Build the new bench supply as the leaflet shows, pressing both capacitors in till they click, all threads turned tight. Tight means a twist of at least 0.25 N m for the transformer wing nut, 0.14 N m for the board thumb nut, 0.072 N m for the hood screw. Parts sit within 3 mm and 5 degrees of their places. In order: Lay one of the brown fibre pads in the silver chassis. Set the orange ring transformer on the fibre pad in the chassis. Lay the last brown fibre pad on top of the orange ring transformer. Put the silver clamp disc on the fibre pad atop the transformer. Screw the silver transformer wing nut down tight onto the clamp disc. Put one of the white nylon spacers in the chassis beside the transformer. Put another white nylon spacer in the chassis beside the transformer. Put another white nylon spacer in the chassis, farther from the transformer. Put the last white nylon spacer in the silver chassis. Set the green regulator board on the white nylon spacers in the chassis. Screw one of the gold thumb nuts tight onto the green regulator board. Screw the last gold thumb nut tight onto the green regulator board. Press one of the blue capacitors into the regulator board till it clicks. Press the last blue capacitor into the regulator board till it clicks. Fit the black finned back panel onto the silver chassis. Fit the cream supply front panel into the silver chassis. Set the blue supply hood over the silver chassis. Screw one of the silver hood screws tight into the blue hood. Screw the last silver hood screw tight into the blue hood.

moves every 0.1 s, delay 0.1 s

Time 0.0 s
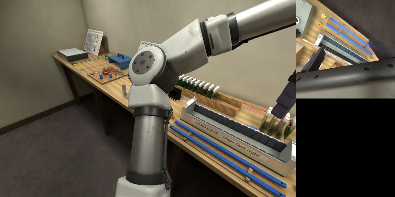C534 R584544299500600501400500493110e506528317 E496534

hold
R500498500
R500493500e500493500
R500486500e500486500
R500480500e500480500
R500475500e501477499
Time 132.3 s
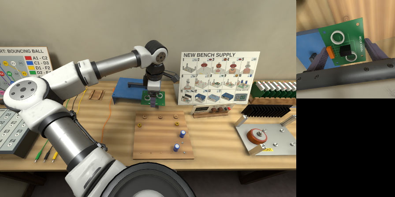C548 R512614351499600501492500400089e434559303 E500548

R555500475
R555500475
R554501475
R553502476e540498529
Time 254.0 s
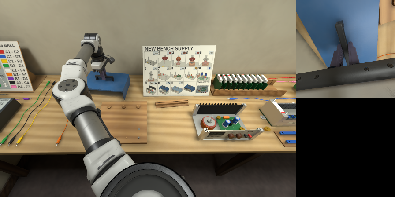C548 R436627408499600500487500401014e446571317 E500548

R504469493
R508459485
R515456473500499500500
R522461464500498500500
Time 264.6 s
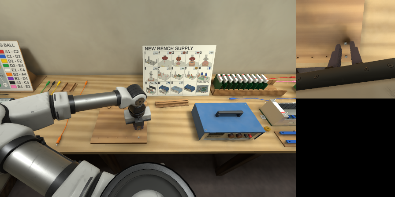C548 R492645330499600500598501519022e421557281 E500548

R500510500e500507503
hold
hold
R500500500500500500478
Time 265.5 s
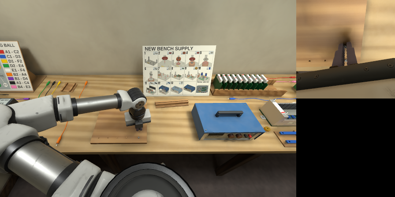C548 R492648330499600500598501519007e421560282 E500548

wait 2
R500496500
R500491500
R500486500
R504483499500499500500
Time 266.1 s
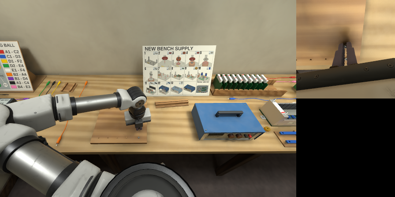C548 R492646330499600500598501519007e421559281 E500548

R519481497500494500500
R537479494500488500500
R551479493500484500500
R556480492500483500500
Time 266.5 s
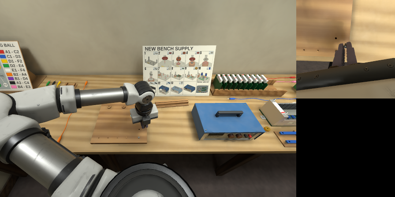C548 R501638329499600500596501529007e424555285 E500548

R557481491500483500500
R557481491500483500500
R557481491500483499500e540491541
R557481491500483499500e540506542
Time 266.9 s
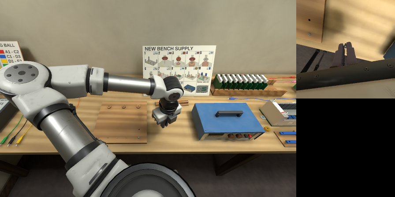C548 R524630325498600501586501551007e437549303 E500548

R556482491500483499500e544507540
R557483491499483500500
R557485492500483500500
R557487491500483500500
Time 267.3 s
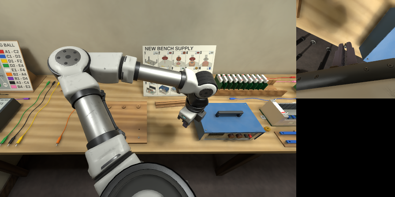C548 R547623321499600500572501570007e455549319 E500548

R549493492500484499500
R539500494500485499500
R522505497500490499500
R509507499
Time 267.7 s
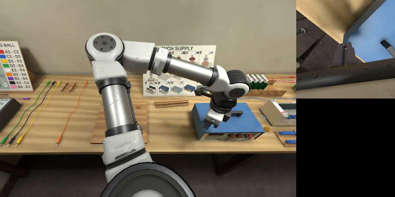C548 R566621318499600500555500584007e476544327 E500548

R500505500500499500500
R499502500
hold
hold
R500501500
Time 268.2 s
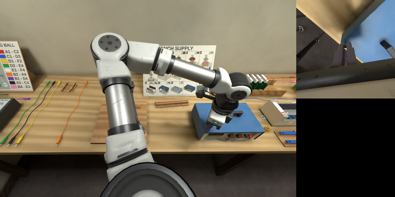C548 R567622318499600500553500585007e479544328 E500548

R500504501
R500506500
R500506500
R500505500
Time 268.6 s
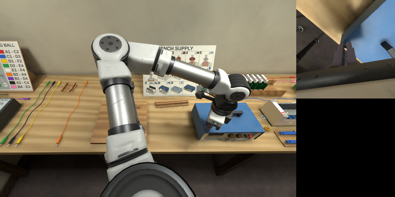C548 R567624318499600500553500585007e479545328 E500548

R500505500e500506502
R500505500
R500505500
R501504500
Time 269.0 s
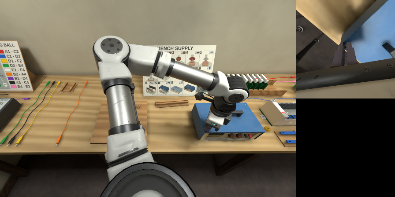C548 R567626318499600500553500585007e479546329 E500548

R501505500
R500504500
R500500500
hold
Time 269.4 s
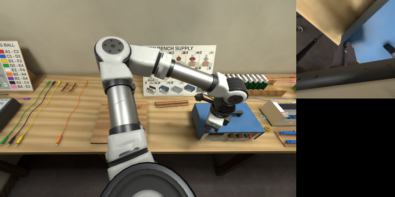C548 R567627318499600500553500585007e479547329 E500548

hold
hold
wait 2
R500500500500522500500
R500500501500544500500
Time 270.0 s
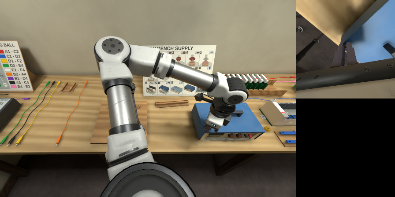C548 R567627318499600501553500585007e479547329 E500548

R500500501499557500500
R500500500499558500500
R500500500500558500500
R500500501500558500500
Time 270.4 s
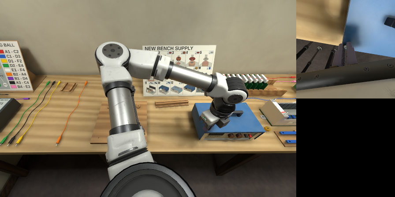C548 R567627318499600500595501531007e478551331 E500548

R500500501500557500500
R500500501500557500500
R500500501500558500500e498514503
R499500501500558500500
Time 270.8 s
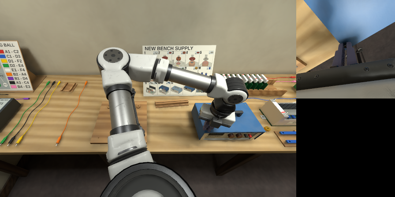C548 R567627318499600500589501454007e478556332 E500548

R499500501500558500500
R499500501500558500500
R499500501500558500500
R499500501500557500500
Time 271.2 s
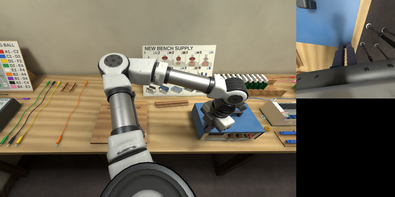C548 R567627318499600501518501402007e477562333 E500548

R499500501500557501500
R499500501500558501500
R499500501500558501500
R499500501500558500500e499511501
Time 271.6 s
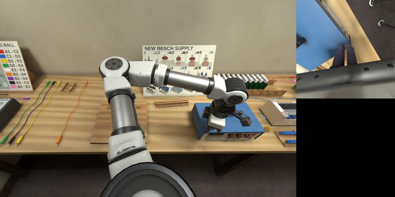C548 R567627318499600501451500413007e478564333 E500548

R499500501500558500500
R499500501500557500500
R499500501500557501500
R499500502500558501500
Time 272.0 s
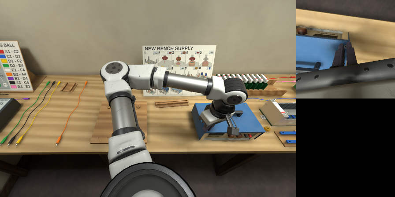C548 R567627318500600501401500485007e477568334 E500548

R500500502500558501500
R500500502500558500500
R500500502500558500500
R500500502500557500500
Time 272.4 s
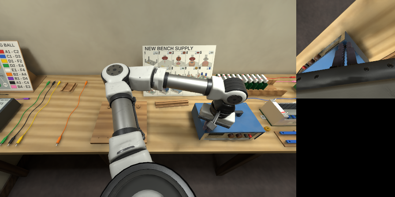C548 R567627318499600500415499553007e477570334 E500548

R500500502501557500500
R500500501501554500510e498508501
R500500501501536500509
R500500501500515500500
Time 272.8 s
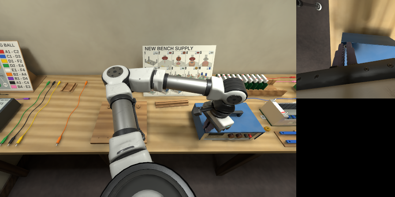C548 R567628318499600500485499599007e477574334 E500548

hold
hold
hold
R500500500
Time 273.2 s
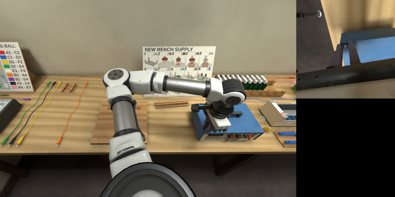C548 R567628318499600500490500600016e477575334 E500548

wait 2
R500500500500478500500
R500500500500455500500
R500500500500443500500
R500500500501442500500
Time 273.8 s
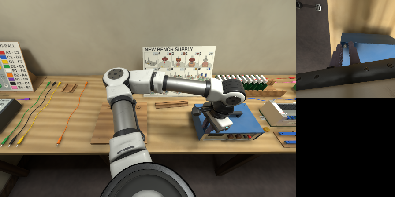C548 R567628318499600501462499593016e477574334 E500548

R500500500501442500500e501497500
R500500500500442500500
R500500500500442499500
R500500500500442500500
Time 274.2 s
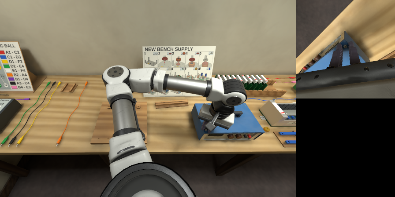C548 R567628318499600501407499537016e478572334 E500548

R500500499500443500500
R500500500500443500500e501497500
R500500500500442500500
R500500500500442500500
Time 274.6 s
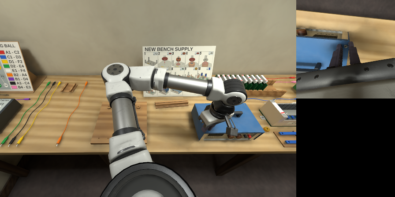C548 R567628318499600501409499459016e478569334 E500548

R500500500500442500500
R500500500501442500500e499497500
R500500500501442500500
R500500499500442500500
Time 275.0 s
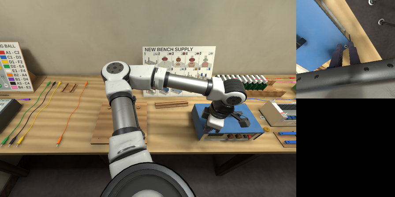C548 R567629318498600501466500406016e478568334 E500548

R500500500500442500500
R500500500500442500500
R500500500501443500500
R500500500501443500500
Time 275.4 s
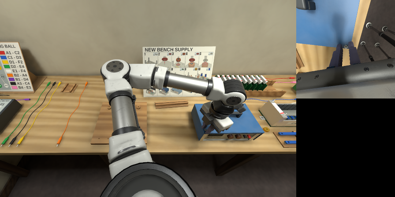C548 R567629318498600500544501410016e478566333 E500548

R500500500500442500500
R500500500500442500500e499495499
R500500500500442500500
R500500499501442500500
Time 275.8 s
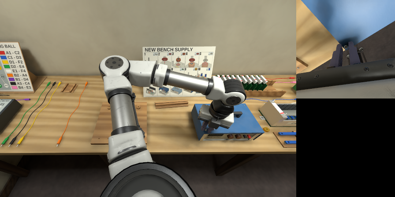C548 R567629318499600500598501479016e478562333 E500548

R500499500501442500500
R501500500500442500500
R501500500500442500500e499493499
R500500500500446500500
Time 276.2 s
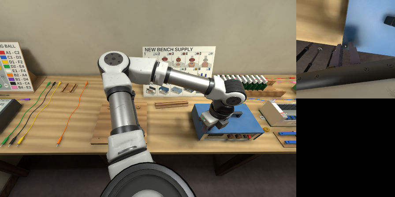C548 R567629318499600500588501548016e478558332 E500548

R500500500500465500500
R500500500500485500500
hold
R500500500500500500484
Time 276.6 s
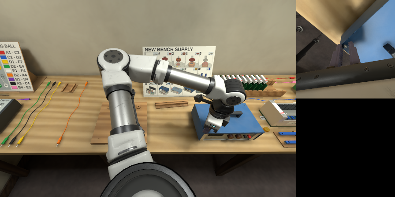C548 R567629318499600500553500585016e478556332 E500548

hold
hold
hold
hold
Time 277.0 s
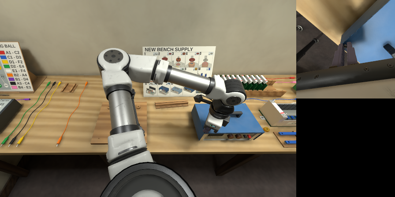C548 R567629318499600500553500585008e478556332 E500548

hold
R500500500500504500500
R500500500500523500500
R500500500500543500500
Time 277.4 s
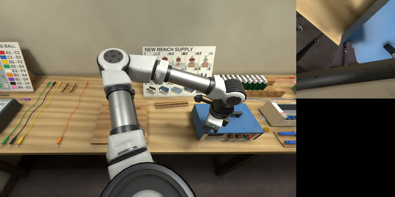C548 R567628318499600500554500584007e478556332 E500548

R500500500500555500500
R500500501500557500500
R500500501500558500500
R500500501500558500500
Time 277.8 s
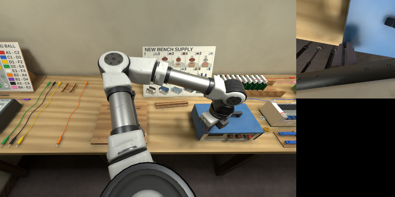C548 R567628318499600500595501532007e478559332 E500548

R500500501500558500500e499512502
R500500501500558500500
R500500501500558500500
R500500501500557500500
